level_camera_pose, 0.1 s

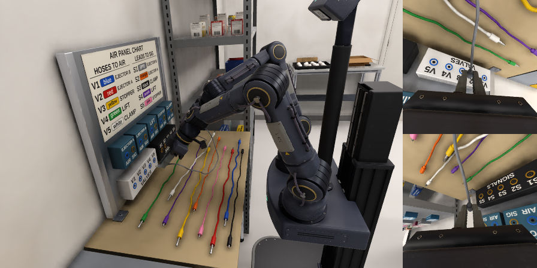R -56 408 1068, -41 73 55, -80 0 -61, 12. L -180 473 790, -66 75 -5, 17 8 -98, 12. Base. Camera 1441, -3 42 91, 100 7 0
R486602517459573555420500439012 L455618447434575495517508402012 B500500500

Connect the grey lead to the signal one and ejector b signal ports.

R480608511450573547432500427000 L456610447434575503507511401000
